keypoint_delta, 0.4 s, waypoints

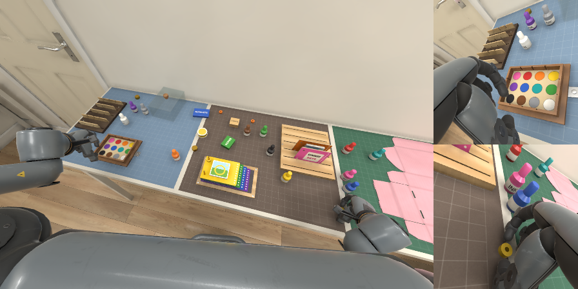R 464 642 135, -1 100 2, 69 -1 73, 15, tips 17 24 107, 26 68 108, 6 44 75, -13 40 66. L -440 508 312, 1 100 -1, 47 -1 -88, 15, tips 18 -24 107, 26 -68 109, 6 -44 75, -13 -40 66. Base. Head 4 56. Camera 640, 0 83 56, 100 0 0

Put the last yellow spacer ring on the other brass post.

R501503500503499504494499494t500504501i499495501m500500500r500500500 L500500500503500497498500505t500500500i500501500m500500500r500500500 B500500500
